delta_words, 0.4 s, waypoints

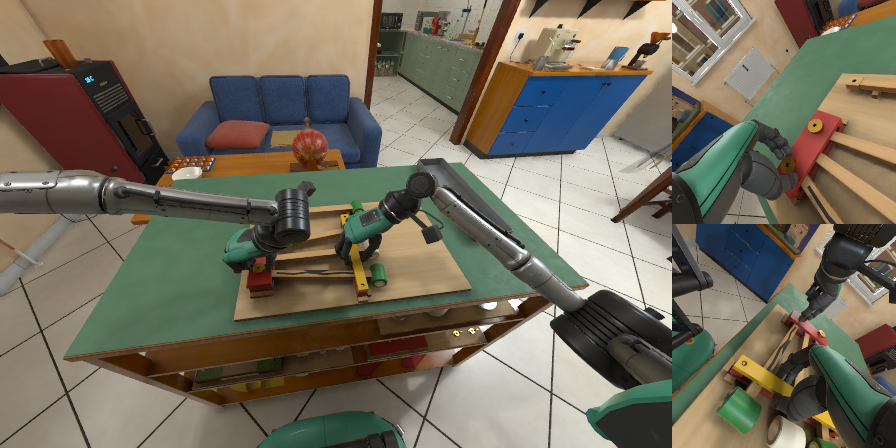R 57 432 318, -5 100 -1, -99 -5 -15, 18, tips 15 32 124, 24 64 125, 6 65 125, -10 43 56, -22 42 51. L -162 413 285, -3 100 2, 96 4 -28, 27, tips 16 -26 125, 24 -67 125, 6 -68 126, -10 -43 56, -22 -41 51. Base. Head -8 37. Camera 485, 1 71 71, 100 -2 0

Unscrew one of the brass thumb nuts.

R right 0 close 15t500511497i499494499m500496499r500500500l500500500 L up 1 near 1 cw 53 open 10t500505500i500495500m500495500r500502510l500502505 B500500500
